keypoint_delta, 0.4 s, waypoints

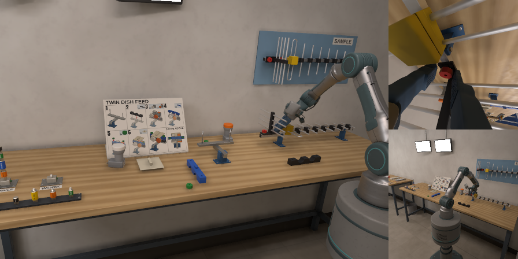R 508 530 1594, -56 82 14, -23 1 -97, 36. Base. Camera 631, 2 33 94, 100 -5 0

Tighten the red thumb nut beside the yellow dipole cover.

R501501566479501374572501394 B500500500
